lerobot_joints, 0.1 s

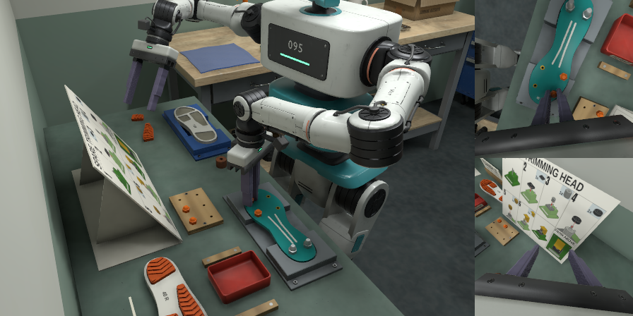R joints 46 87 -33 134 -98 69 28, 437 -302 193, 54 19 -82, 34 -94 0, 76. L joints 90 28 -100 118 -95 81 -160, 349 71 42, 0 0 -100, 95 32 0, 16. Torso joints 378. Base. Camera 873 688 702, -51 -65 -55, -78 62 -1
{"right_j1.pos": 46.2, "right_j2.pos": 87.4, "right_j3.pos": -33.1, "right_j4.pos": 133.8, "right_j5.pos": -98.0, "right_j6.pos": 69.4, "right_j7.pos": 27.6, "right_grip.pos": 60, "left_j1.pos": 90.3, "left_j2.pos": 27.6, "left_j3.pos": -100.3, "left_j4.pos": 118.3, "left_j5.pos": -94.7, "left_j6.pos": 80.9, "left_j7.pos": -160.4, "left_grip.pos": 12, "t1.pos": 377.5, "forward.pos": 0.0, "left.pos": 0.0, "turn_left.pos": 0.0}

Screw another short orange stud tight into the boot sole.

{"right_j1.pos": 46.2, "right_j2.pos": 87.3, "right_j3.pos": -33.2, "right_j4.pos": 133.8, "right_j5.pos": -98.1, "right_j6.pos": 69.4, "right_j7.pos": 27.6, "right_grip.pos": 60, "left_j1.pos": 90.3, "left_j2.pos": 27.7, "left_j3.pos": -100.3, "left_j4.pos": 118.4, "left_j5.pos": -94.7, "left_j6.pos": 80.9, "left_j7.pos": -162.9, "left_grip.pos": 24, "t1.pos": 377.6, "forward.pos": -0.1, "left.pos": 0.0, "turn_left.pos": 0.0}
